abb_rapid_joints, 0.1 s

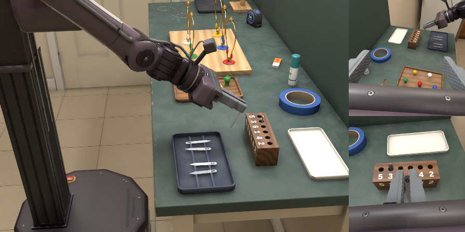R joints -2 111 -39 126 9 -27 -78, 500 -397 125, 83 -3 -55, -2 -100 2, 8. L joints 32 50 -10 118 -64 18 -120, 480 83 314, 25 -92 -29, -97 -24 -9, 110. Torso joints 711. Camera 308 -1204 615, 4 84 -53, 100 -6 -2
T_ROB_R: MoveAbsJ [-1.6,110.9,-39.0,126.4,9.5,-26.8,-78.3], vmax, fine, tool0;
T_ROB_R: g_MoveTo 8.2;
T_ROB_L: MoveAbsJ [31.8,50.4,-10.3,118.4,-63.9,18.0,-119.5], vmax, fine, tool0;
T_ROB_L: g_MoveTo 110.0;
Set_torso [710.6];

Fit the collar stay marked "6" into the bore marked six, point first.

T_ROB_R: MoveAbsJ [-4.1,103.7,-42.2,124.2,25.9,-28.2,-91.4], vmax, fine, tool0;
T_ROB_R: g_MoveTo 6.2;
